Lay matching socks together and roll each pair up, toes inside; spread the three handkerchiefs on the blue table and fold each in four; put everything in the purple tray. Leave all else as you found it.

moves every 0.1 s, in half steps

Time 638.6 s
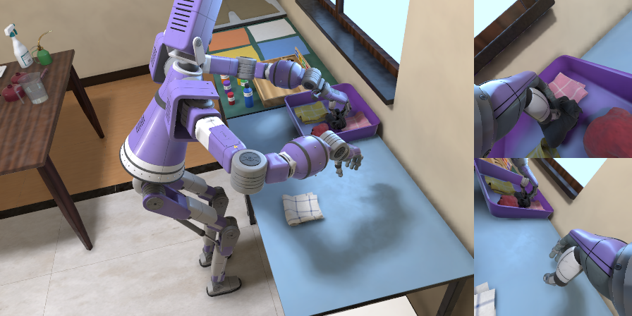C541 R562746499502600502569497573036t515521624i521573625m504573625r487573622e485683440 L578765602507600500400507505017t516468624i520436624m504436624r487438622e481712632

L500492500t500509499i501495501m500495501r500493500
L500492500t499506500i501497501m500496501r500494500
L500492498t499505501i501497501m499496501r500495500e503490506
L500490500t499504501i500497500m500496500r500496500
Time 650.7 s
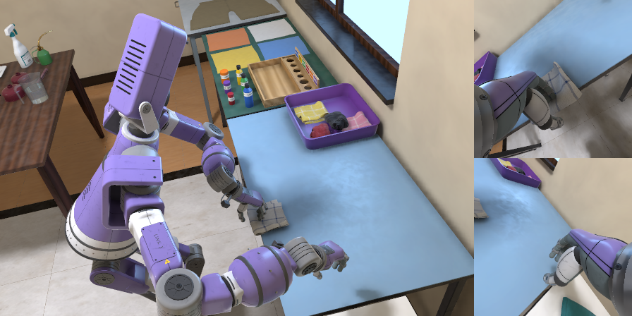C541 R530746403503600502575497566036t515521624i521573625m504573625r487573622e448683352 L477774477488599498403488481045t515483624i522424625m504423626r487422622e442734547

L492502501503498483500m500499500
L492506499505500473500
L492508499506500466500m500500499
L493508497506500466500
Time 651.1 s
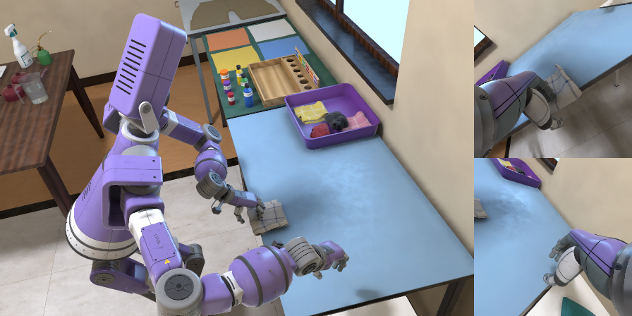C541 R530746403503600502575497566036t515521624i521573625m504573625r487573622e448683352 L477776477507600502402507481046t515483624i521423625m504422625r487422622e440736547

L494508499507500468500e493508497
L494510499507500468500e493506495
L494510499506500466500e491508494
L496510499507500468500e490510492
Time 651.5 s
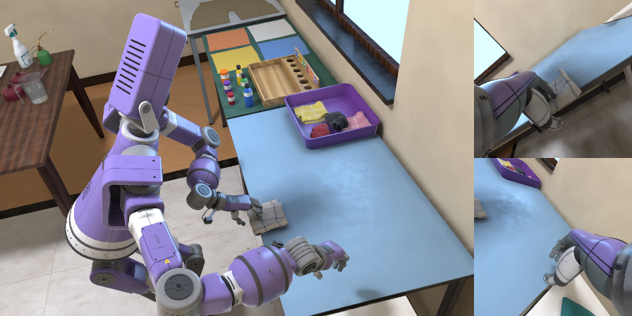C541 R530746403503600502575497566036t515521624i521573625m504573625r487573622e448683352 L476777477530595506407531482046t515483624i521423625m504422625r487422622e438738546

L496510499505500469500
L498512500505500469500e478518492
L498512500505500469500e468524491
L496512499507500470500e462526491
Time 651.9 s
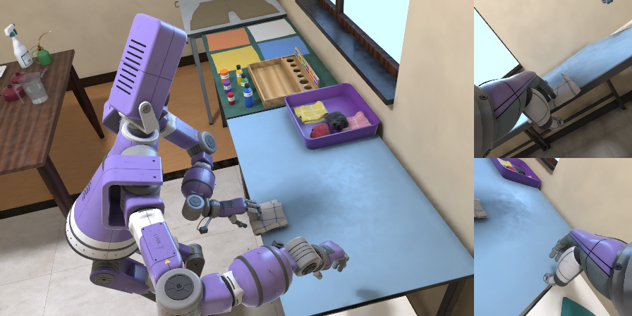C541 R530746403503600502575497566036t515521624i521573625m504573625r487573622e448683352 L477779477550586510416551483046t515483624i521423625m504422625r487422622e434741544

L496512499507500468500e460526491
L498510498505500471500t500499500r500501500e460524491
L498510500504500479500i500501500m500501500e466518494
L500510500502500487500i500501500m500499500r500502500e477512496
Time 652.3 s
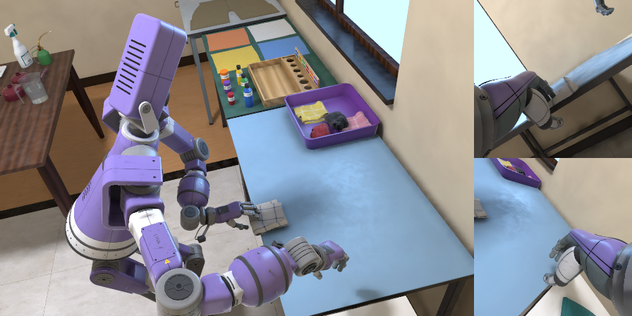C541 R530746403503600502575497566036t515521624i521573625m504573625r487573622e448683352 L477781477564575513426566486045t515483624i521423625m504423625r487423622e426746542

L500510500501500492500t500495500i500503500m500501500r500505500e481508497
L500510500501500492500t500499500i500501500r501500500e483508497
Lt500501500r500499500e487504498
Lt500502500
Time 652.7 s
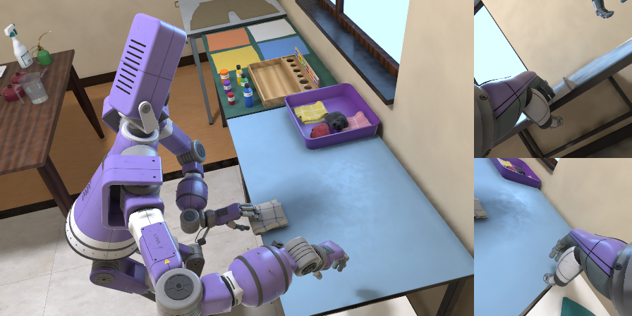C541 R530746403503600502575497566036t515521624i521573625m504573625r487573622e448683352 L477782477568572513429569486043t515481624i521423625m504422625r488424622e423748541

Lm500502500r500499500
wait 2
Li500502500
Lt500497500i500503500m500504500r500503500
L504502501502500498500i500502500m500501500r500505500
L506500501503502493500t501493499i500504499m500502499r500505500e492504499
L508500501503502493500t500497500i500505500m500505500r500504500
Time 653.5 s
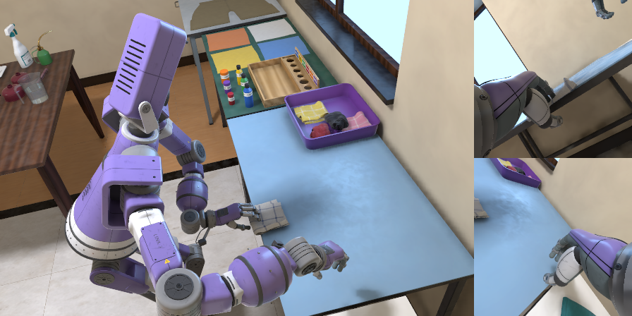C541 R530746403503600502575497566036t515521624i521573625m504573625r487573622e448683352 L477782477569571514430570486041t515480624i521424625m504424625r488426622e422748541

L506500501501500492500t500496500i500505500r500505500
L508498501501500492500m500504500
L508498501501500492500t500497500i500505500m500505500r500505500
L509496503t500497500i500505500m500505500
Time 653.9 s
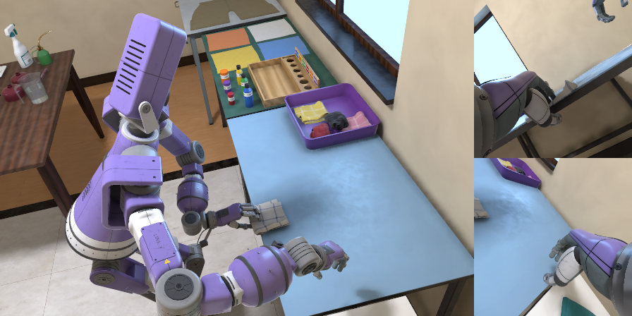C541 R530746403503600502575497566036t515521624i521573625m504573625r487573622e448683352 L479781477574566514435575488031t515475624i521430625m504429625r488432622e422748540

L504496501t500496500i500505500m500505500r500505500
L504496501i500505500m500505500
Lt500496500i500505500m500505500r500504500
L504496501t500496500i500505500m500505500
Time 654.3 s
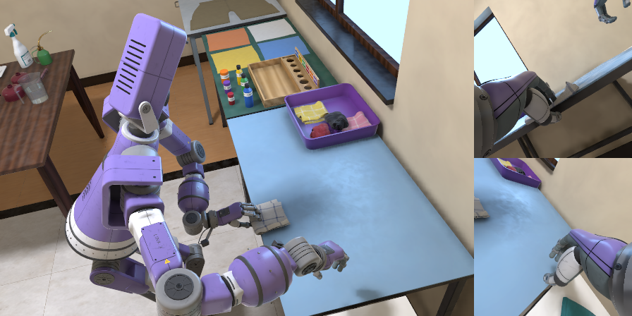C541 R530746403503600502575497566036t515521624i521573625m504573625r487573622e448683352 L480780478574565514436576488023t515472624i521435625m504434625r488436622e422748541

L502496502500500502500i500506500m500505500r500504500
L502496502499500506500t500496500m500505500
L502494500498500511500t499496500i500505500m500505500r500503500
L502494500498500513500t499496500
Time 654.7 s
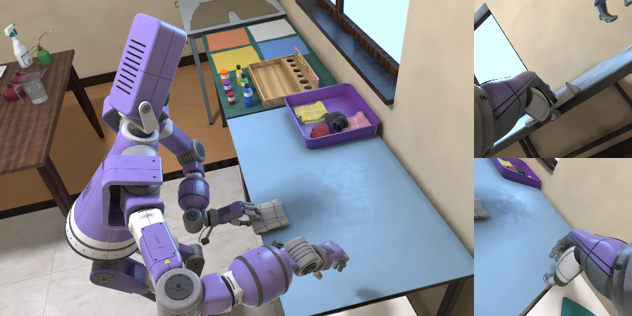C541 R530746403503600502575497566036t515521624i521573625m504573625r487573622e448683352 L480779478573567514434574487014t516467624i521439626m504439626r488440622e423748542

L502492500498500513500t500498499i500504499r500505500
L502492502500500510500t501494498i500507498m501504498r500507500
L502492502499500506500t501490497i499508497m501505498
L504490501499500504500t501492498
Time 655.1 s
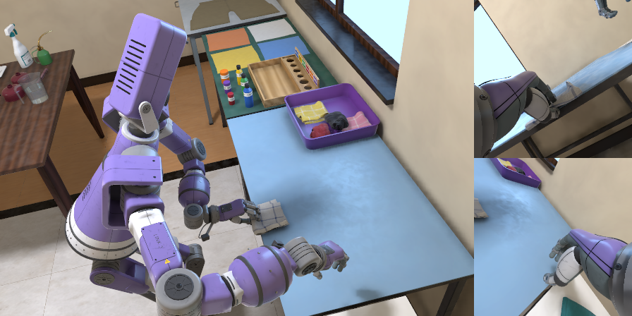C541 R530746403503600502575497566036t515521624i521573625m504573625r487573622e448683352 L481777478567573513428568487003t515462623i521445625m504444625r487447622e423747543

L504490499499500504500
L502492500499500504500
L500494500499500504500
Lr500501500
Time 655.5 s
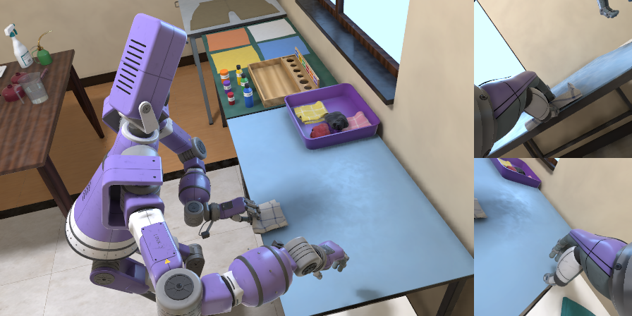C541 R530746403503600502575497566036t515521624i521573625m504573625r487573622e448683352 L481776478564575512426566486001t515461623i520445625m505444625r488448622e423747543

hold
Li500505499
hold
L500498500t501494498
L502492500500500502500t501493498i500506498m500502499
L504484499499500504500t501492498e513494504
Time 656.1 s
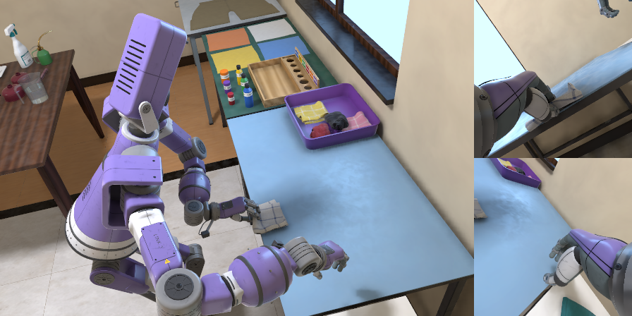C541 R530746403503600502575497566036t515521624i521573625m504573625r487573622e448683352 L481775478564576512425565486001t515461623i521446625m505445624r488449622e424747543

L508470501497500509500r500501500
L511458502498500513500
L515450503497500517500m500503500
L519450503496500521500
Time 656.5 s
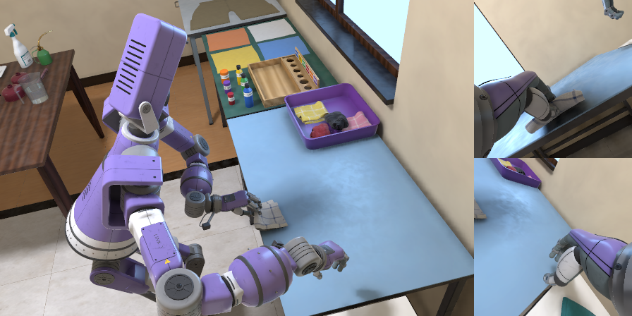C541 R530746403503600502575497566036t515521624i521573625m504573625r487573622e448683352 L483768478557581511420558485000t516460623i521445625m504445625r487450622e427745545

L525450504496500523500t500493498r500501500e530486499
L527450503496500523500t500494498i500506498e536484496
L527450505496500523500t500495499i500505499m500502499e535482494
L530452507496498523500t500497499i500504499e535482492
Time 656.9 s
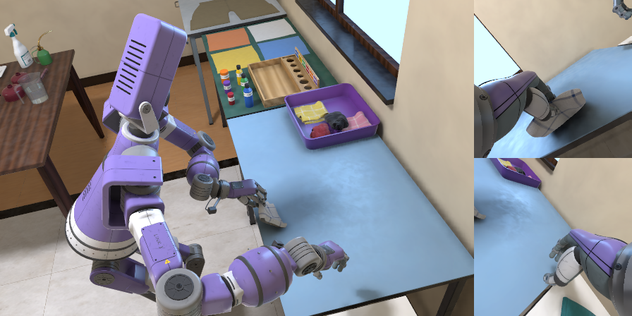C541 R530746403503600502575497566036t515521624i521573625m504573625r487573622e448683352 L488758479543590508412544483000t516461624i521446625m504445625r487450622e433742544

L530454507496498521500t500498499m500501499r500501500
L530454507497500519500
L532454509497500519500t500499500i499503499m500501500
L533456512497498519500
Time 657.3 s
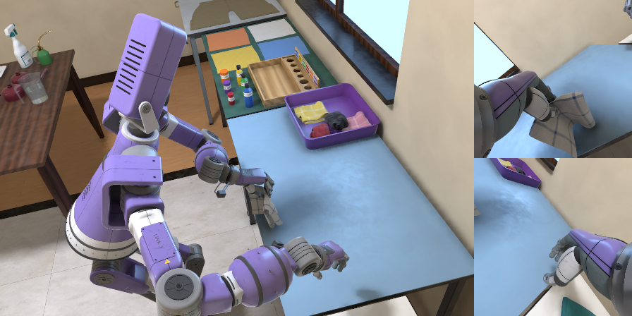C541 R530746403503600502575497566036t515521624i521573625m504573625r487573622e448683352 L493749481529595506406530482001t516462624i521446625m504446625r487451622e440738542

L533458512495498519500t500497500
L533458514497498519500t500497499
L535460514497498517500e537472491
L535460516497500515500t500498500r500501500e536468496
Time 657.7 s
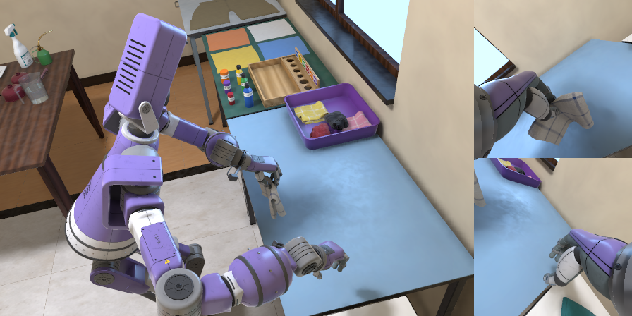C541 R530746403503600502575497566036t515521624i521573625m504573625r487573622e448683352 L500740483516599503403516480001t515462624i521446625m504446625r487451622e447733539

L533462516496500513500t500499500i500502500e536462506
L532462519498500511500e535456512
L534462520498500511500e532458510
L534464522498500511500
